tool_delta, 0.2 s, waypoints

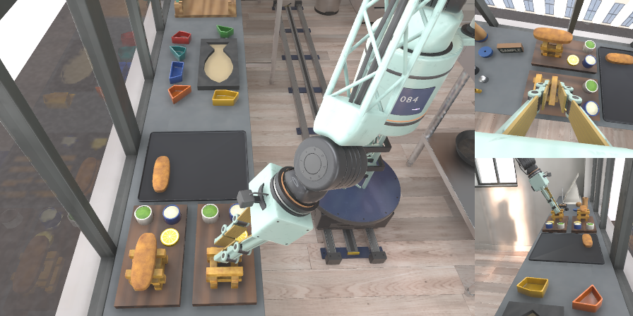R -23 697 327, -51 86 -2, -3 0 100, 26. Camera 793, 0 76 64, 100 -1 0

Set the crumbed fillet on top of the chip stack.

R502500491500500500500
